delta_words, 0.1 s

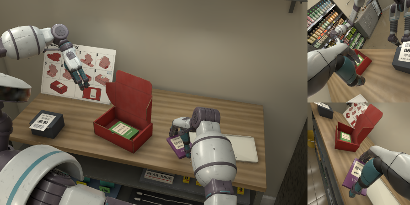R 132 946 1010, -1 100 2, -42 -3 91, 119, tips 21 -12 152, 30 127 154, 5 127 154. L -347 851 1324, 20 98 -2, -58 13 81, 60, tips 22 -18 153, 30 -98 155, 6 -98 155. Base. Camera 1057, 1 59 81, 100 -2 0

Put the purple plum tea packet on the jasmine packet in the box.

R left 50 up 5 away 5 ccw 5 close 15t500518504i499489502m500491501 L right 0 open 1t500501500i500501500m500500500 B500500500
